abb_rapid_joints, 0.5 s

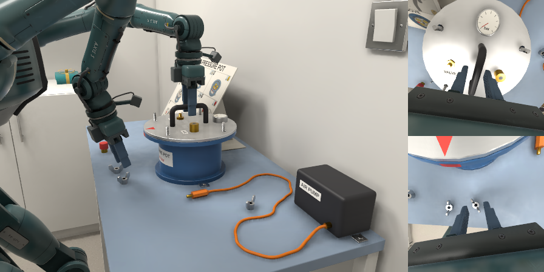R joints 122 2 -133 131 -110 45 117, 317 -27 68, 28 7 -96, 26 -97 1, 32. L joints 105 8 -106 74 -72 82 -117, 505 1 175, 0 1 -100, 1 -100 -1, 34. Torso joints 368. Base. Camera 231 -846 402, 33 89 -32, 94 -35 0
T_ROB_R: MoveAbsJ [122.4,1.6,-132.6,130.6,-109.7,45.1,116.9], vmax, fine, tool0;
T_ROB_R: g_MoveTo 32.0;
T_ROB_L: MoveAbsJ [105.4,8.3,-105.6,74.1,-71.9,82.1,-117.1], vmax, fine, tool0;
T_ROB_L: g_MoveTo 33.5;
Set_torso [368.3];
Set_base [0.0,0.0,0.0];

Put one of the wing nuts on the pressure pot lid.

T_ROB_R: MoveAbsJ [122.1,5.3,-134.0,130.9,-111.4,40.0,81.4], vmax, fine, tool0;
T_ROB_L: MoveAbsJ [110.8,9.5,-102.7,74.0,-67.9,87.6,-114.5], vmax, fine, tool0;
Set_base [0.0,-0.1,0.0];
